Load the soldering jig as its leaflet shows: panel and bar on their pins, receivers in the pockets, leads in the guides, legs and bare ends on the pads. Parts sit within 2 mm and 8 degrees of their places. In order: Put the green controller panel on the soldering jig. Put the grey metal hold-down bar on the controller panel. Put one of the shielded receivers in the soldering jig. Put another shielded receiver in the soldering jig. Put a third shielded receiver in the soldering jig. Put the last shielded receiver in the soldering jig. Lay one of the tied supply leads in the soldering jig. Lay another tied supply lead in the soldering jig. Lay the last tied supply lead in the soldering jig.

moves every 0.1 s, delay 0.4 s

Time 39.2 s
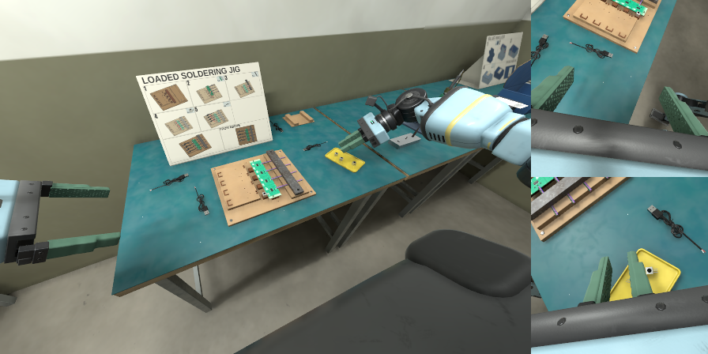C546 R567595376429570506508500600022e620546297 L430569291561564547561500421110e374582209 E477546

hold
hold
R491507501500501499496
R481514502
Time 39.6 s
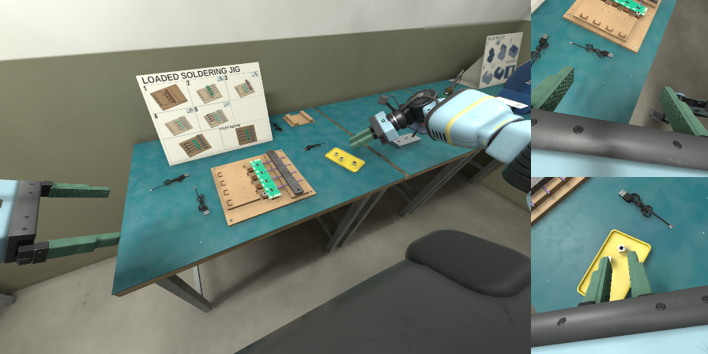C546 R578596383429570512516499599022e617547300 L430569291561564547561500421110e374582209 E477546

R476519503500501500500
R477520503
R484518503
R491514502
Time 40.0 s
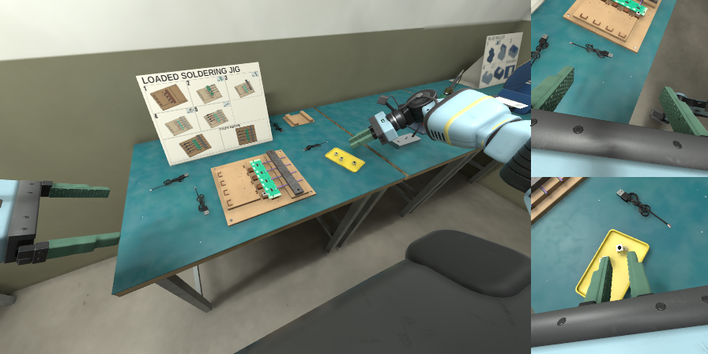C546 R576598383430570512516499599018e616548300 L430569291561564547561500421110e374582209 E477546

R497508501
hold
hold
hold
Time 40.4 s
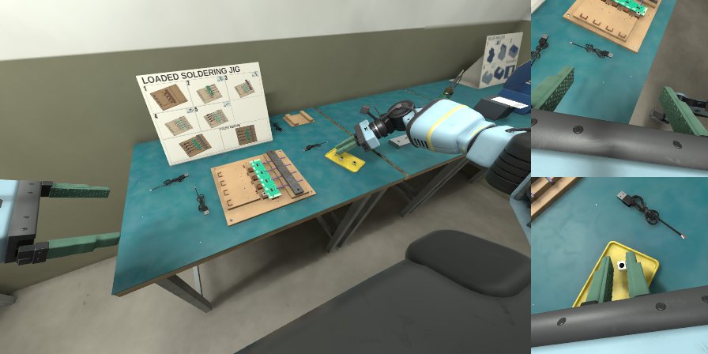C546 R567606384430570513517499599018e613551303 L430569291561564547561500421110e375582209 E477546

R500500500500500500482
hold
hold
hold
hold
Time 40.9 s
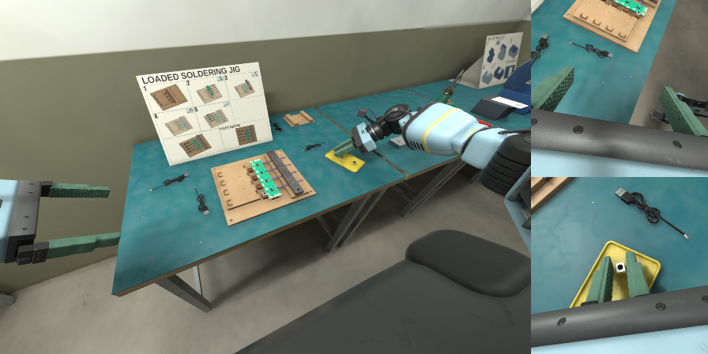C546 R566608385430570513517499598018e613552303 L430569291561564547561500421110e374582209 E477546

hold
R500494500
R500483500e503489499
R490476496500503500500
R473477488500507500500
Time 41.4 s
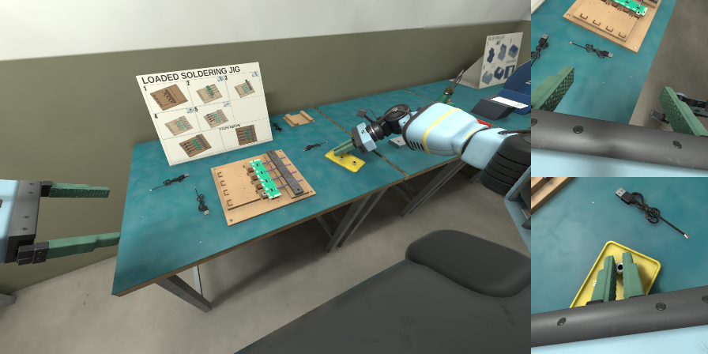C546 R566608385430570513517499598010e613552303 L430569291561564547561500421110e374582209 E477546

R460482482500509500500
R454485481500511500500
R452488480500512500500
R452488479500512501500
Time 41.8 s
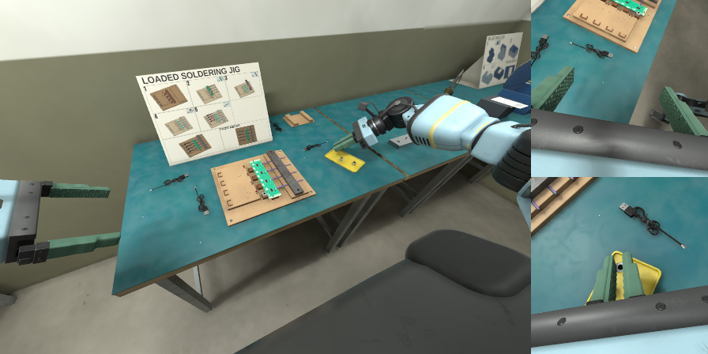C546 R563601384430570515521499598010e615548302 L430569291561564547561500421110e374582209 E477546

R453489480499511501500
R454490481499511500500e492487508
R456492482500512500500
R460492483500512500500
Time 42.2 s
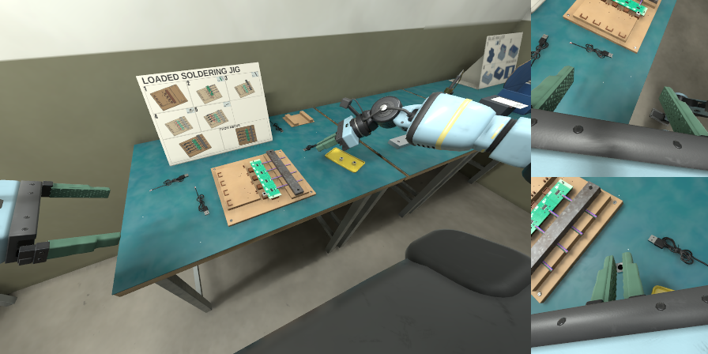C546 R543594375434570527537499593010e620544297 L430569291561564547561500421110e375582209 E477546

R461494484499512500500e482498514
R461497484500514500500e478507517
R460500484500517500500e472510520
R462501486500519500500
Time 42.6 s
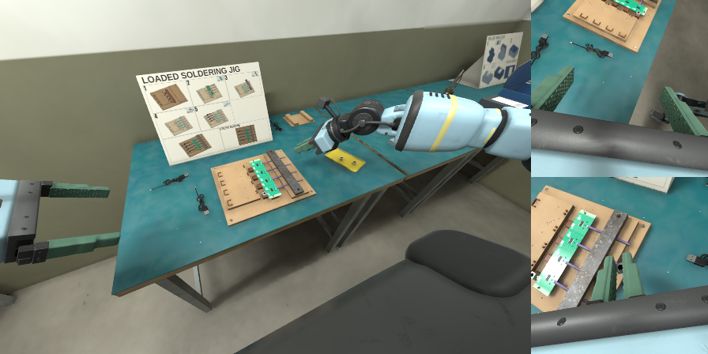C546 R523590367439570538552499586010e618539299 L430569291561564547561500421110e375581209 E477546

R466504488501519500500
R471509489501519501500
R475511490500519501500
R479517492500517500500e461509514
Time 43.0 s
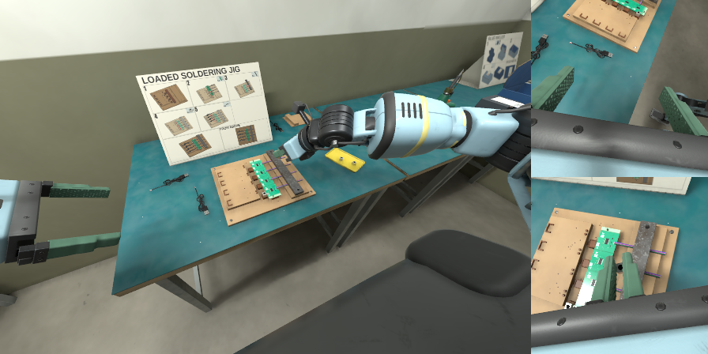C546 R505589360449570549569500572010e608541307 L430569291561564547561500421110e374582209 E477546

R482522493500515500500e463507511
R488523495500511500500e472507507
R494520498e485508503
R499514499500501500500
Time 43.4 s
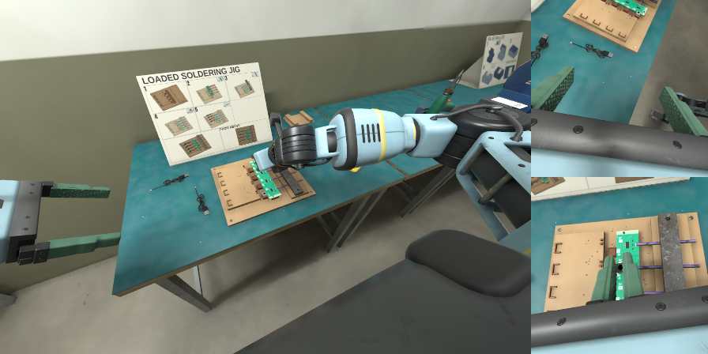C546 R493593355464570562586500550010e591545315 L430569291561564547561500421110e374582209 E477546

hold
R500500500500500500500
hold
hold
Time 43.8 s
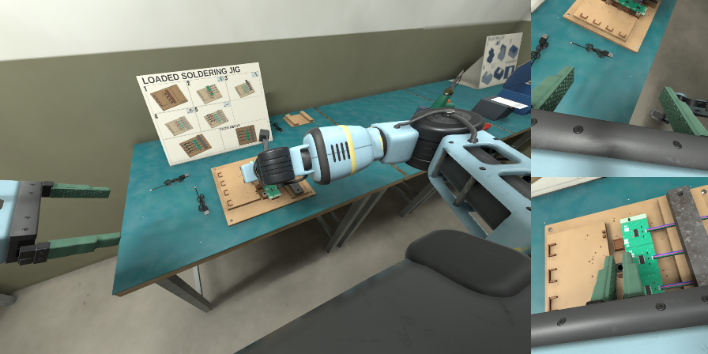C546 R489603354473570566592500539010e580548319 L430569291561564547561500421110e375582209 E477546

R500501500
R500503500
R500504500
R500503500
R500502500
